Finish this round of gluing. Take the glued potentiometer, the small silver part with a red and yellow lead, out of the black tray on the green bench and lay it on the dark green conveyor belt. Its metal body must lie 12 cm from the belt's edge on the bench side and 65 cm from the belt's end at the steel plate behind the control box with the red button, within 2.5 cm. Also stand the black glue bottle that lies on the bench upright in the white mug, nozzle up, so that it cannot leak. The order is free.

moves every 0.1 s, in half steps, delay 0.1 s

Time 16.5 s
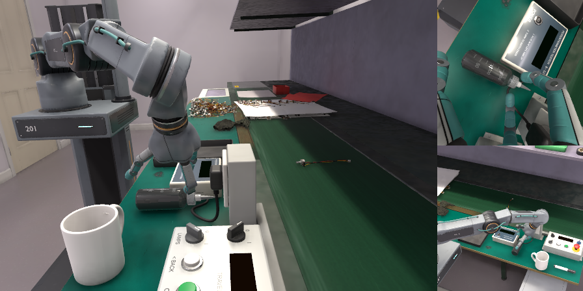C518 R476564389498588547600502500095t500393631i526515646m474515647e428496419

R501544504t500495496
R501552506501502496500t500497498
R501548506t500497498
R501544506500502498500t500496497
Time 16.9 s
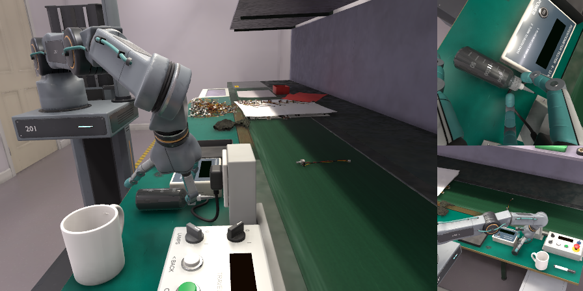C518 R477571389500588547600501499098t500388627i526515646m474515647e428498419

R499532504t500495495
Rt500495495
Rt500497497
hold
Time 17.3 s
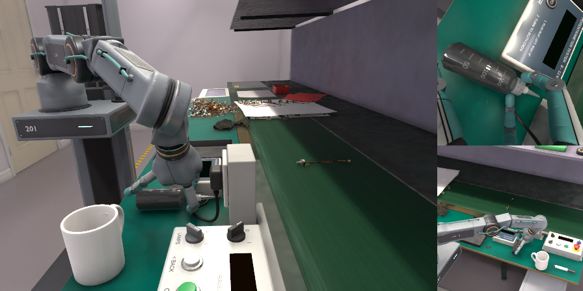C518 R477576390500588547600500499102t500383622i526515646m474515646e428502420

R498500501t500501500
Rt500501501
Rt500500499
Rt500497497i496498501m504498501
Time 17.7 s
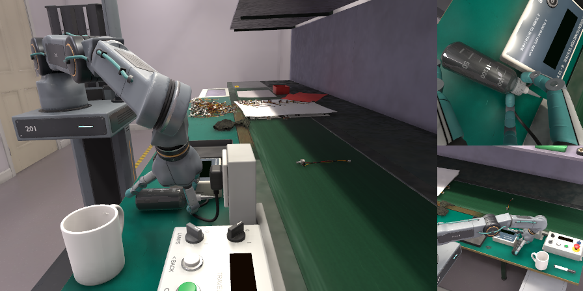C518 R477576390501588547600500499100t500385624i526515646m474515646e428502419

hold
Rt500497498i496498501
Rt500498498i495498501m504497501
Rt500499499i495498501m504497501
Rt500501500m504497501
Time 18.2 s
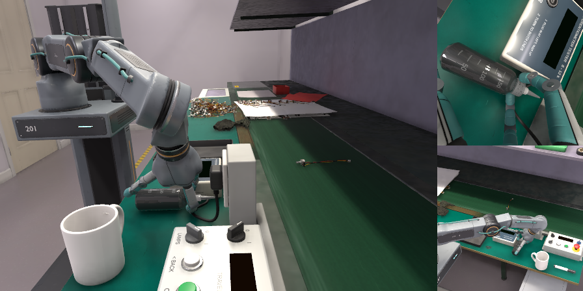C518 R477576390501588547600500499097t500383622i523513648m478513647e428502419

Rt500501501i495498501m505498501
hold
Ri495499501m505499501
Rt500498497i494499500m505499500
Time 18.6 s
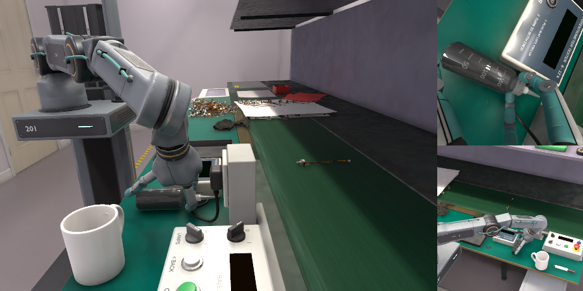C518 R477576390501588547600500499094t500383623i523512651m480511650e428502419

Rt500498498i493499499m506499500
Rm507498499
hold
hold
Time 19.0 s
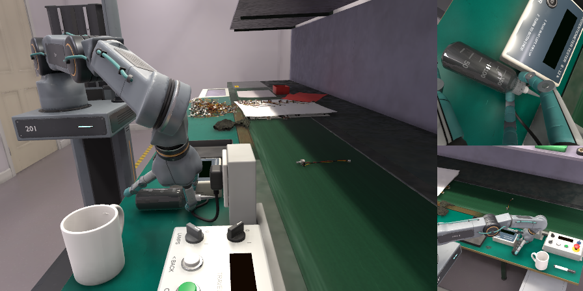C518 R477576390501588547600500499094t500382621i523513652m481511651e428502419

R493482496492500500500
R488462491484500498500
R474436488474500496500
R461418489466500494500
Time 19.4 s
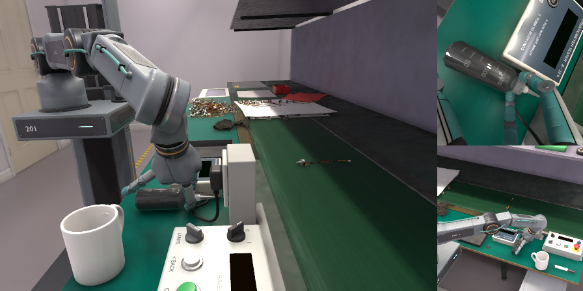C518 R477574389501590545600500499095t500381620i523513652m481511651e428496419

R444408495458502494500
R429408506454502495500
R415418519452502495500
R403430529454502495500
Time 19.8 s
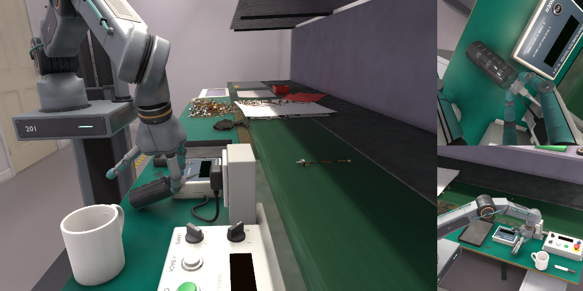C518 R470562387504596526600497498095t500381620i523513652m481510651e423464424

R394446531462500495500
R391462528472500498500
R401478520482500498500
R419488512
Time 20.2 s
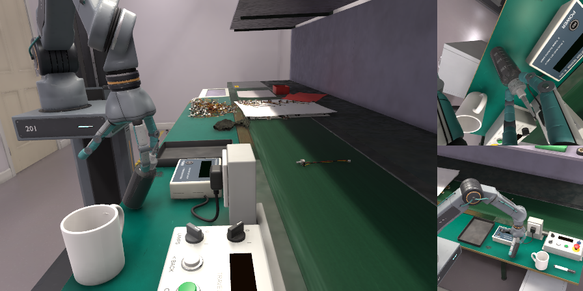C518 R455553390507600504600493499095t500381620i522514652m481510651e413438434

R448480504496500501500
R471462500
R488434489
R497410477
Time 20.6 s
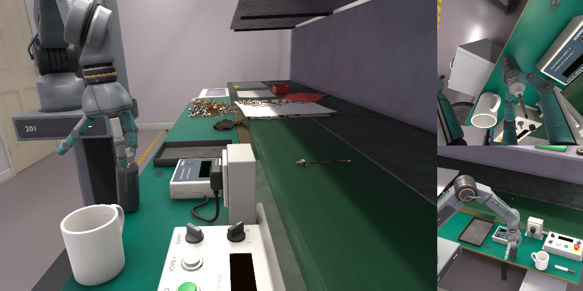C518 R445550391507600500600493499095t500381620i523513652m481510651e407432437

R500394455
R502388437
R503396417
R503410400
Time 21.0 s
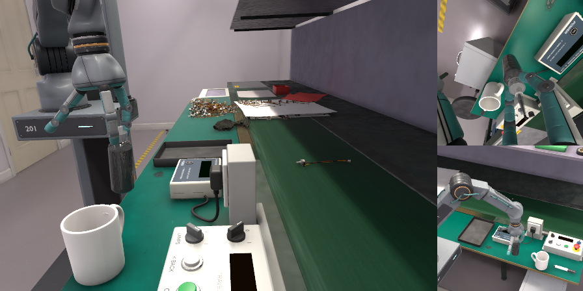C518 R445536386507600500600493499095t500381620i523513652m481510651e404428439

R503434388
R502456384
R503474382
R502488384
